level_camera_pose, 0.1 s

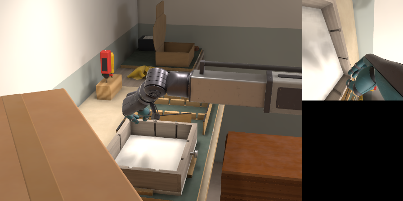R -42 586 1390, 27 72 64, -96 17 21, 13, tips 15 34 122, 23 62 123, 6 62 123, -9 31 78, -18 32 71. Base. Camera 745, 0 35 94, 100 1 0
R490647598527572564404517521013t500500500i500500500m500500500r500500500l500500500 B500500500

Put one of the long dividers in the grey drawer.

R488647610525571566403515521020t500496500i501503500m501503500r500500499
